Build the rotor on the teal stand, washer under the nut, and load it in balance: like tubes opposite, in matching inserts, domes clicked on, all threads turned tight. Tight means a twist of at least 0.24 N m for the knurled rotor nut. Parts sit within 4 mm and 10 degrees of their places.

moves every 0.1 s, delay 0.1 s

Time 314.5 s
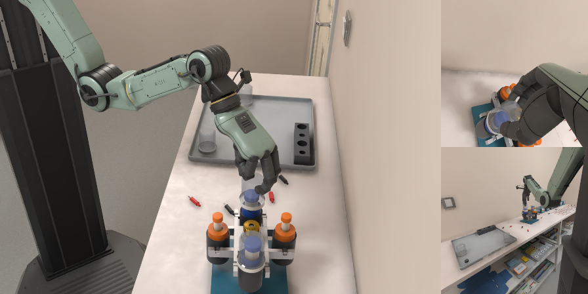C535 R513667453500600500565500424042t521525649i530586650m506586650r487551567e423643515

R500519500
R500515500
R499514500
R499517501
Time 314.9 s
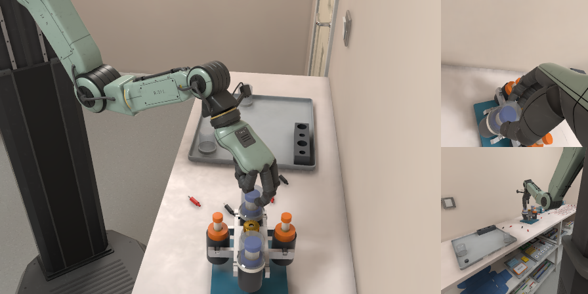C535 R513673453501600500565499424042t521525649i530586650m506586650r487551567e421644516

R500523500
R500528500
R500527500
R499526501501500502500t505556476i498473492
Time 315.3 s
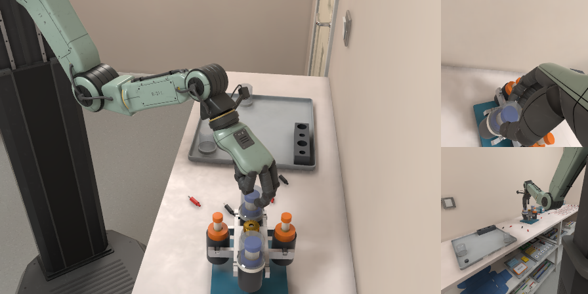C535 R513674453503600499565498424042t521523649i530585649m506584648r487551567e421644516

R499525501
hold
R500524501
R500516501
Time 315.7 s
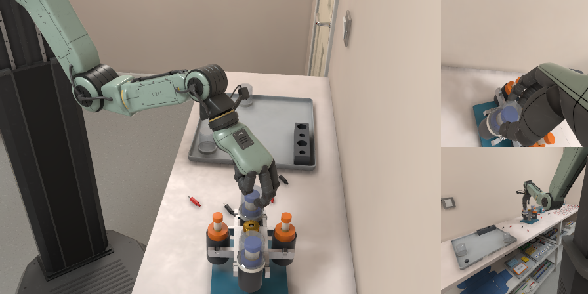C535 R513674453503600499565497424042t521523649i531584649m506584648r487551567e420644517

R499508501
R499501501
R497495501
R497494501
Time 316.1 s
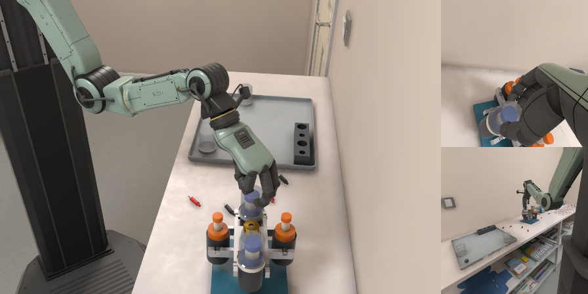C535 R513673453501600500565499424042t521524649i532585650m506585649r487551567e420645517

R498495501
hold
hold
R500501501t503543485i497479494m501480493
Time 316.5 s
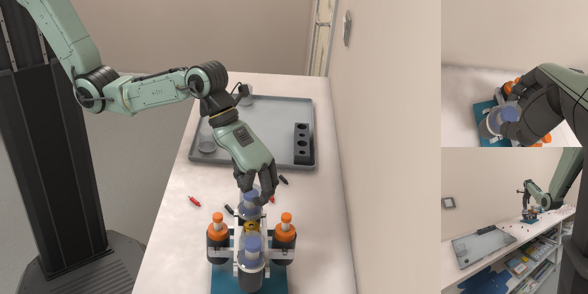C535 R513673453501600499565499424042t521524649i532585650m506585649r487551567e420645517

R500503501t501516497i499493498m500493498
Rt500499500i500501500m499500500
R499500501m499500500
Ri500501500m500501500
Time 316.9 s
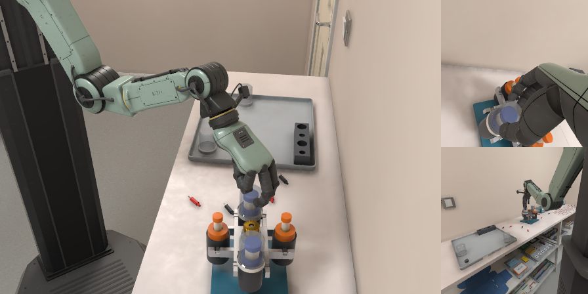C535 R513673453501600500565499424046t521521649i532586650m506586649r487551567e420645517

Rt500501500
Rt500499500i500503500m500503500
Rt499495499i500506500m501507500r500499503
Rt499493499i500509500m501511500r500497507
R500498500i499509500m501510500r500497508
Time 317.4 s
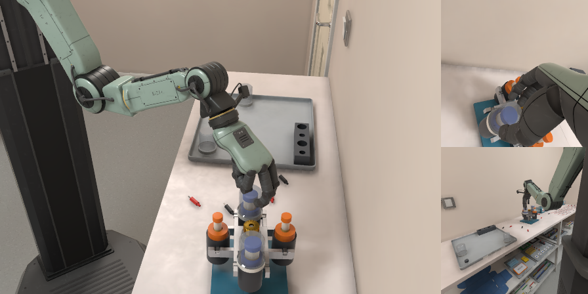C535 R513673453501600500565499424055t521518649i532592650m507592649r487551569e420645517

R499488502t499498500i499505500m501505500r500499507
R498478506i499501500m501500500r500500505
R495475517500498500500m501498500
R492479529t500501500r500500502
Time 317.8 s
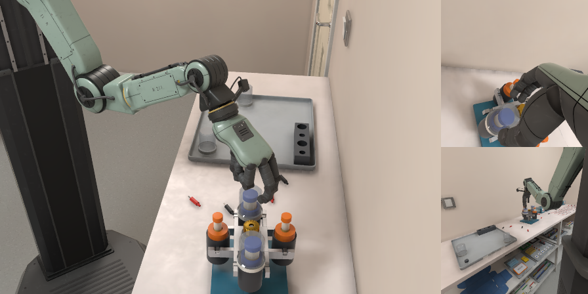C535 R512668454501600500565499424066t520514648i531598650m508599649r487549577e421644517

R489491541500497500500
R487503548500496500500
R486512550501496501500
R486516550501496501500
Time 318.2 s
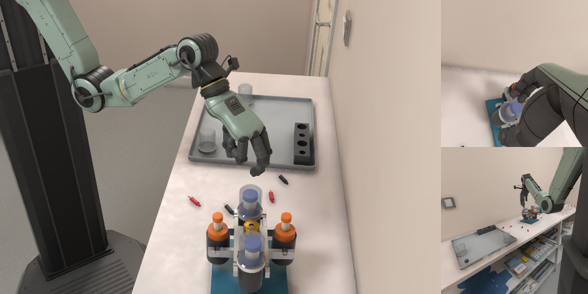C535 R508664471502600499568498427064t520514648i530597650m508597649r487549579e416648524

R487518550501496501500
R487518550500496501500
R486517549500496500500
R486518549501496500500
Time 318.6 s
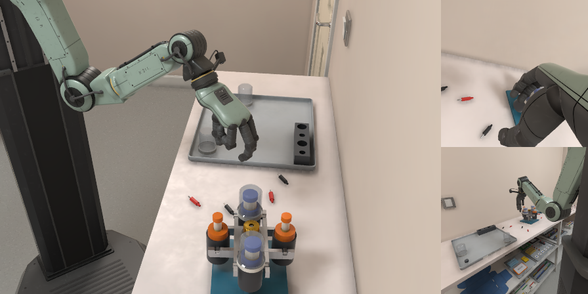C535 R502671493501600499573499431064t520514648i530597650m508597649r487549579e405654535

R487517549501496501500
R487517549501496501500
R487517548501496500500
R487517548501496500500
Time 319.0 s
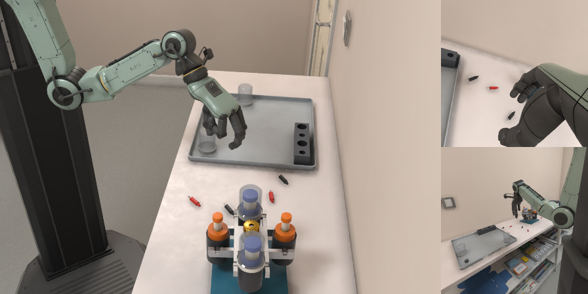C535 R496679517500600499577499436064t520514648i530597650m508597649r487549579e390657543

R486517549501496500500
R486517549501496500500
R487516547501496500500
R488515544501497501500
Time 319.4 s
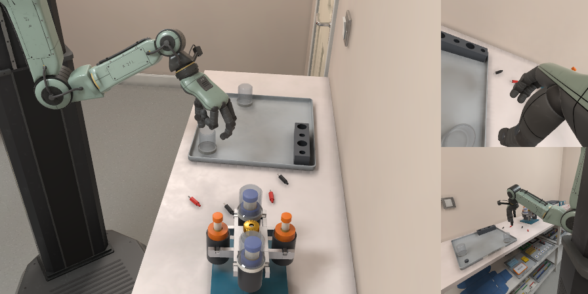C535 R490686539501600499581499441064t520514648i530597650m508597649r487549579e381658545

R491512536501497501500
R493509525
R496505513501499500500
hold
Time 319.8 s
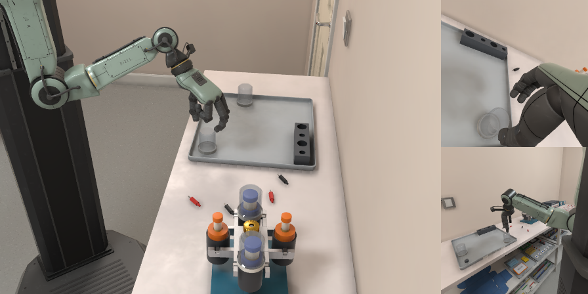C535 R487691552500600499582499443064t520514648i530597650m508597649r487549579e379658545

hold
hold
hold
hold
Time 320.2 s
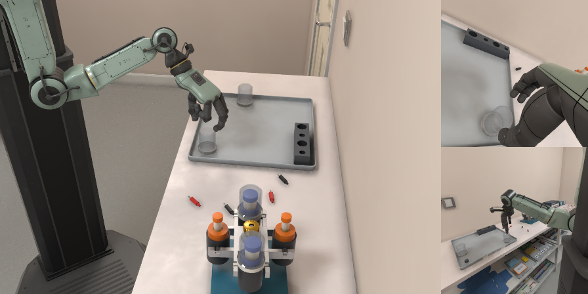C535 R486691553500600500583500444064t520514648i530597650m508597649r487549579e379658545

R500509500
R500517500
R500521500
R500519501500500500500
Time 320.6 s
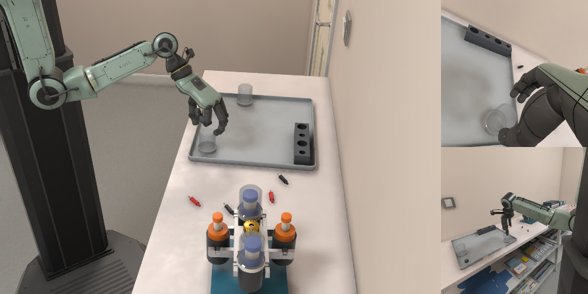C535 R487697553500600500583500444064t520515648i530597650m508597649r487549579e378658544

R500512500
hold
hold
hold
hold
